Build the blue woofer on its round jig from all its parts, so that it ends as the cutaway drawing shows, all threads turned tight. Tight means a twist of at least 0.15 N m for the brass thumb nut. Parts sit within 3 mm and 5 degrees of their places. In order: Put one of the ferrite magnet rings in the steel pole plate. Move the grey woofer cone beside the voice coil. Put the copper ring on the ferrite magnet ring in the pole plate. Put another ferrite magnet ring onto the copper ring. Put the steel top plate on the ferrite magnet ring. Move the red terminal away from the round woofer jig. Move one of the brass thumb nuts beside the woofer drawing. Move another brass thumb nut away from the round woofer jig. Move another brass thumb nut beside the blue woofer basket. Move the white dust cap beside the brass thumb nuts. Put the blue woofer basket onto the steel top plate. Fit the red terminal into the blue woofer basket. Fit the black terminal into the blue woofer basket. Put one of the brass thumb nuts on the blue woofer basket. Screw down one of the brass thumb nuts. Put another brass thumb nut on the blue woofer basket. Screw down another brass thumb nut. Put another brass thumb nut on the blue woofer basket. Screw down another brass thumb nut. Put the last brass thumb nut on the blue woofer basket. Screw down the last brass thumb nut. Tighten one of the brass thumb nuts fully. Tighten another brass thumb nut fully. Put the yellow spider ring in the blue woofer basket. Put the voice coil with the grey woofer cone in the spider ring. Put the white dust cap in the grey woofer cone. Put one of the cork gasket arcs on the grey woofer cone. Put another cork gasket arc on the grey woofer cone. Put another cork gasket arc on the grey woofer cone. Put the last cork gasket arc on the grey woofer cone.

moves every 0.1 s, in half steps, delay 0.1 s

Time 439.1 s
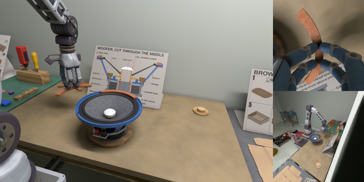C527 R433584423499600501426498567002t518492646i518510646m482510646r482489646e418468349

R556472392498444499500
R549480404498450499500
R540490423498460499500
R526506452498476499500
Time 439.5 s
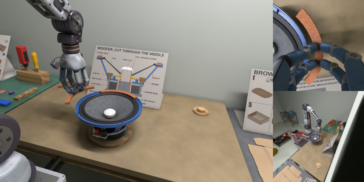C527 R444579402499600501406498535002t518492646i518510646m482510646r482489646e416465330

R515516476498488499500
R506516492
hold
hold
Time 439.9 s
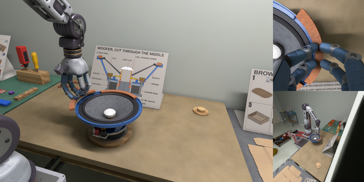C527 R446582397499600500404499527002t518492646i518510646m482510646r482489646e415465327

hold
R506500505
R514500508499500502500
R522502511
R523504512500502503500
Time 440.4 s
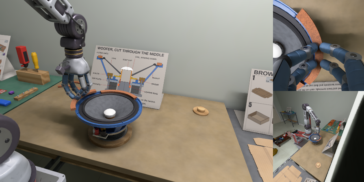C527 R448581398499600499404499527002t518492646i518510646m482510646r482489646e416465328

R517510508
R506514502
R500516500
R500512500
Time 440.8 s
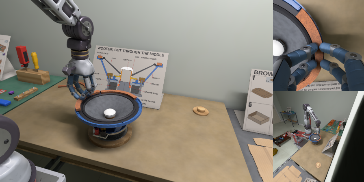C527 R451583399497600500404498528002t518492646i518510646m482510646r482489646e418465332

R500508500
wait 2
Rm500489495
Rt500502498i500495497m500495497r500505497
Rt500492500i500506500m500505500r500495500
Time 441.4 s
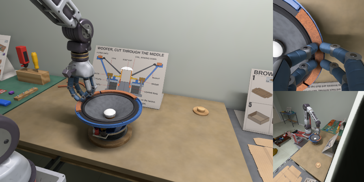C527 R451585399498600500404498528002t518492646i518510646m482511646r482490645e418465333

Rt500485501i500513501m500512501r500487501
Rt500484502i500514502m500514502r500486502
hold
Rt500497500m500504500
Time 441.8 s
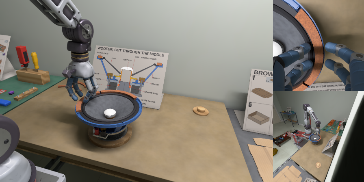C527 R451585399497600500404498528028t518477647i518521647m482522647r482479646e418465333

hold
R500500500r500496501
R500496500r500499500
R500488500
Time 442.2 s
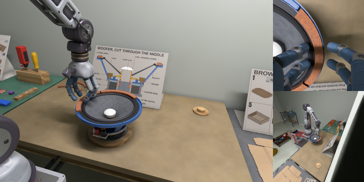C527 R451585399497600500404498528032t518476647i518524647m482524646r482475647e418465333

R499472502r500501500
R498460506500502500500
R488468523500510500500
R475486544498520499500
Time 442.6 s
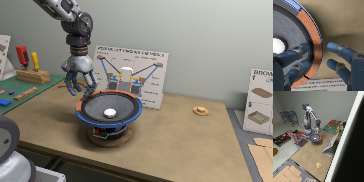C527 R451579400498600500404498529032t518476647i518524647m482524646r482476647e417465330

R462502571498532499500
R452510591500540500500
R445518604500546500500
R444520605500548500500
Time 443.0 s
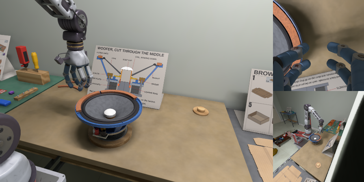C527 R442579416498600500414499551032t518476647i518524647m482524646r482476647e419466338

R444524605500548500500
R445524604500548500500
R445528604500546500500
R445528604500546500500
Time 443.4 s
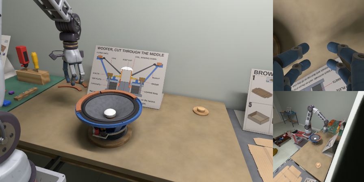C527 R430584437499600499437500578032t518476647i518524647m482524646r482476647e419470357

R445532604502546501500
R445534604503548500500
R446536602501546498500
R445538601500546500500
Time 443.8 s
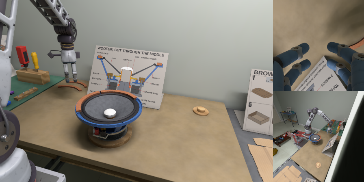C527 R418591459499600499466500594032t518476647i518524647m482524646r482476647e416478376

R447542600502546501500
R447542600503546500500
R446544599501544498500
R447546598501544498500
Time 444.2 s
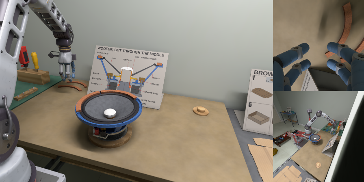C527 R407599480500600499499501600032t518476647i518524647m482524646r482476647e411491394

R452546591500540500500
R459542579502536501500
R470540553503524500500
R485532526503512500500
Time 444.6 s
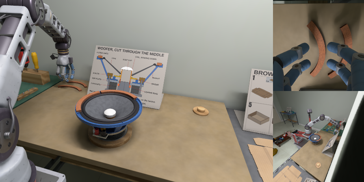C527 R397608497500600499526501597032t518476647i518524647m482524646r482476647e406509409

R497518508
R500508503
hold
R500500500
R502500497
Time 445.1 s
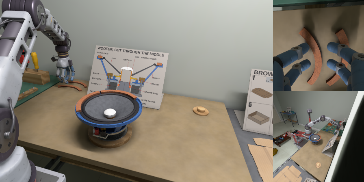C527 R396612499500600500529500596032t518476647i518524647m482524646r482476647e404514413

R515504494
R527508490500496500500
R537516488
R535524486500496500500
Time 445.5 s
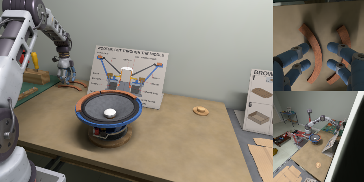C527 R399612498500600500528500596032t518476647i518524647m482524646r482476647e406512412

R522528491500496500500
R508524496
R502516501
hold
